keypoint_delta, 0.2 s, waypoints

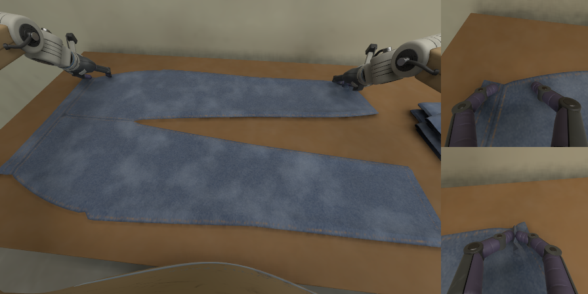R 452 398 569, 20 68 70, 96 0 -28, 0, tips 0 -9 142, 0 8 142. L -460 394 609, -11 75 66, 99 1 16, 55, tips 0 36 146, 0 -35 147. Base. Head 6 54. Camera 1210, 0 82 58, 100 0 0

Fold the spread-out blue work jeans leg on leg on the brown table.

R497503500504501499495501501t500524485i500464476 L500501500496499500505499501t500500499i500500500 B500500500
